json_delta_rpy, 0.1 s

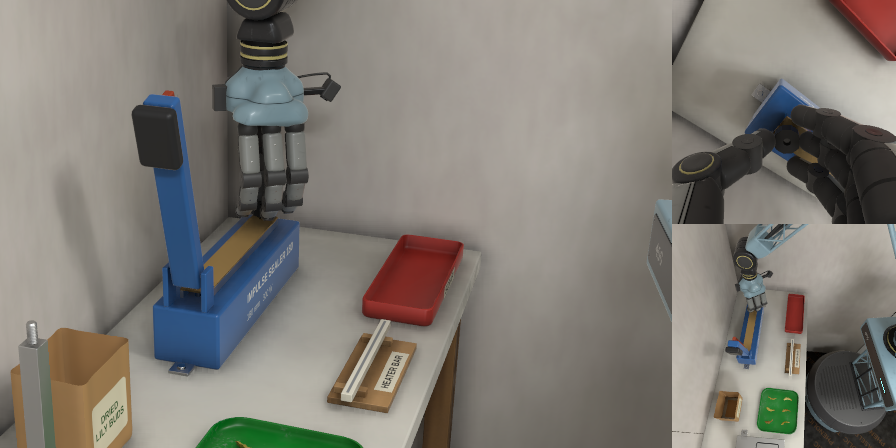R 636 -291 933, 0 0 -100, -41 91 0, 23, tips 0 -21 176, 30 15 177, 0 26 180, -30 15 176. Base. Camera 430 1016 1428, 8 -92 -37, -99 -10 3

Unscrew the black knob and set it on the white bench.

{"arm": {"position": {"x": 1.4, "y": 0.1, "z": 0.1}, "rotation": {"roll": -0.2, "pitch": -0.4, "yaw": 10.5}, "grip": 0.06}}
